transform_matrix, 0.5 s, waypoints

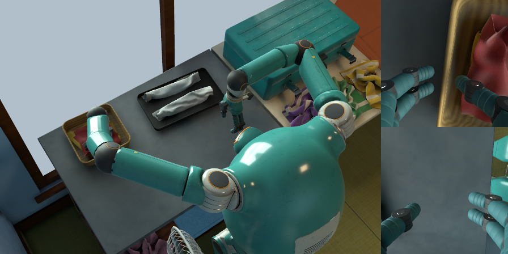R 320 -40 953, -5 6 -100, -100 1 5, 60, tips 0 -39 145, 12 38 147, -12 38 147. L 510 395 831, -7 0 -100, 100 6 -7, 26, tips 0 22 145, 12 -21 147, -12 -21 147. Base. Camera -393 620 2466, 43 -29 -85, -53 -85 2
right matrix: -0.015 -0.999 -0.048 0.320 -0.998 0.012 0.058 -0.040 -0.057 0.049 -0.997 0.953; gripper: 0.060; thumb: 0.000 -0.039 0.145; index: 0.012 0.038 0.147; middle: -0.012 0.038 0.147
left matrix: -0.055 0.996 -0.070 0.510 0.998 0.055 -0.001 0.395 0.003 -0.070 -0.998 0.831; gripper: 0.026; thumb: 0.000 0.022 0.145; index: 0.012 -0.021 0.147; middle: -0.012 -0.021 0.147
base: 0.000 0.000 0.000

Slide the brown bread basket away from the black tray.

left matrix: -0.049 0.998 -0.031 0.514 0.999 0.049 0.006 0.399 0.007 -0.031 -1.000 0.879; gripper: 0.070; thumb: 0.000 0.044 0.145; index: 0.012 -0.043 0.147; middle: -0.012 -0.043 0.147
